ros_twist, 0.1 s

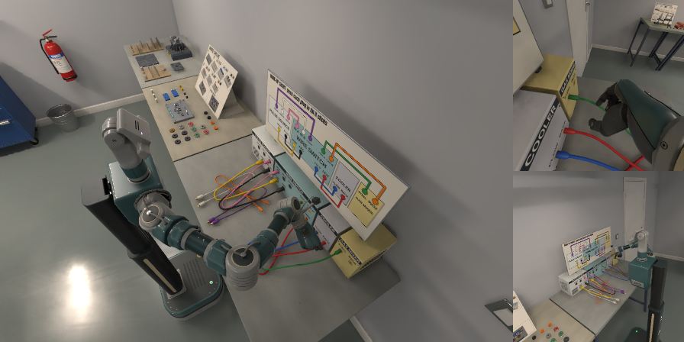R 591 -435 1032, 47 -10 -88, -20 -98 0, 18, tips 15 24 124, 15 70 125, 6 45 70, -10 40 63, -22 40 58. Base. Camera 158 -684 1979, 31 57 -76, 88 -48 1

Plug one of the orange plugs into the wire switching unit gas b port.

twist: {linear: {x: -0.114, y: 0.256, z: 0.028}, angular: {x: -0.01, y: 0.02, z: -0.71}}
gripper: {position: 0.018}
thumb: {thumb_x: 0.000, thumb_y: 0.000, thumb_z: 0.000}
index: {index_x: 0.000, index_y: 0.000, index_z: 0.000}
middle: {middle_x: 0.001, middle_y: -0.002, middle_z: 0.013}
ring: {ring_x: 0.000, ring_y: 0.000, ring_z: 0.000}
little: {little_x: 0.000, little_y: 0.000, little_z: 0.000}
cmd_vel: {linear: {x: 0.000, y: 0.000}, angular: {z: 0.00}}
